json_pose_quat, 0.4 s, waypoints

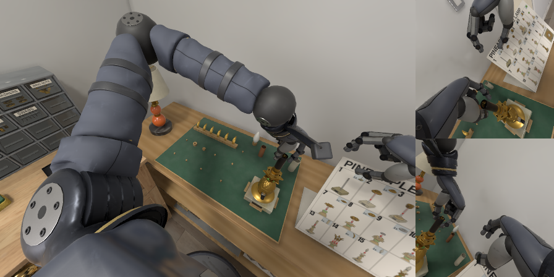R 503 -94 327, 36 35 -86, 61 61 50, 39, tips 15 20 124, 24 74 125, 6 75 125, -10 40 66, -22 39 60. L 457 44 267, 1 1 -100, -89 46 -1, 5, tips 3 -34 125, 27 -63 126, 7 -45 69, -10 -42 62, -22 -41 56. Base. Camera 114 51 611, 55 44 -71, 63 -78 0
{"right": {"position": [0.503, -0.094, 0.327], "rotation": [0.101, 0.371, 0.891, 0.240], "gripper": 0.039, "thumb": [0.015, 0.020, 0.124], "index": [0.024, 0.074, 0.125], "middle": [0.006, 0.075, 0.125], "ring": [-0.010, 0.040, 0.066], "little": [-0.022, 0.039, 0.060]}, "left": {"position": [0.457, 0.044, 0.267], "rotation": [0.006, -0.520, 0.854, 0.001], "gripper": 0.005, "thumb": [0.003, -0.034, 0.125], "index": [0.027, -0.063, 0.126], "middle": [0.007, -0.045, 0.069], "ring": [-0.010, -0.042, 0.062], "little": [-0.022, -0.041, 0.056]}, "base": [0.000, 0.000, 0.000]}

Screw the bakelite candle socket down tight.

{"right": {"position": [0.503, -0.094, 0.328], "gripper": 0.040, "thumb": [0.014, 0.020, 0.124], "middle": [0.006, 0.074, 0.125], "little": [-0.021, 0.039, 0.060]}, "left": {"position": [0.457, 0.044, 0.268], "gripper": 0.002, "thumb": [0.017, -0.037, 0.123], "index": [0.016, -0.058, 0.124], "middle": [0.007, -0.045, 0.068], "little": [-0.021, -0.041, 0.055]}}
